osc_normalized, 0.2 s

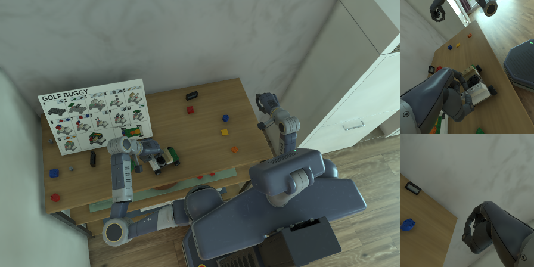R 520 -207 151, 50 0 -87, 86 9 50, 0, tips 17 40 105, 19 51 108, 7 44 67, -10 42 60, -22 40 55. L 399 326 71, 0 0 -100, -23 97 0, 4, tips 18 -33 106, 20 -59 109, 6 -45 63, -10 -42 56, -22 -41 51. Base. Camera -117 363 1268, 43 -20 -88, -28 -96 9

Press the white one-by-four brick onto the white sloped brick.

[0.000, 0.000, 0.000, 0.000, 0.000, 0.000, 1.00, 0.000, 0.000, 0.000, 0.000, 0.000, 0.000, 0.000, 0.000, 0.000, 0.000, 0.000, 0.000, 0.000, 0.000, 0.000, -0.001, 0.001, -0.005, 0.000, 0.000, 0.000, 0.99, 0.000, 0.000, 0.000, 0.000, 0.000, 0.000, 0.000, 0.000, 0.000, 0.000, 0.000, 0.000, 0.000, 0.000, 0.000, 0.000, 0.000, 0.000]
